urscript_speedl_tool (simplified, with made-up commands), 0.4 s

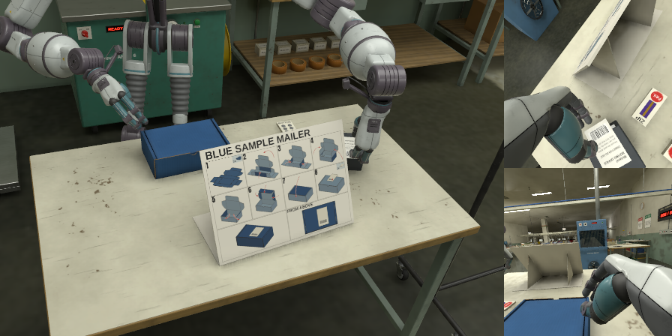R -265 866 1281, 68 72 -16, 13 -33 -93, 11, tips 21 42 153, 30 74 155, 6 74 154. L 384 879 1249, -1 77 64, -1 -64 77, 37, tips 21 -29 153, 30 -86 155, 6 -87 154. Base. Camera 1019, 5 62 78, 100 -8 0

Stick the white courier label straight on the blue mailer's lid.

right: speedl(in_tool([0.000, 0.000, 0.000, 0.00, 0.00, 0.00]), a=5)
right: rq_move(231)
right: set_thumb([0.000, 0.000, 0.000])
right: set_index([0.000, 0.000, 0.000])
right: set_middle([0.000, 0.000, 0.000])
left: speedl(in_tool([0.017, -0.060, 0.090, 0.00, 0.00, 0.00]), a=5)
left: rq_move(175)
left: set_thumb([0.000, 0.000, 0.000])
left: set_index([0.000, 0.000, 0.000])
left: set_middle([0.000, 0.000, 0.000])
set_base([0.000, 0.000, 0.000])
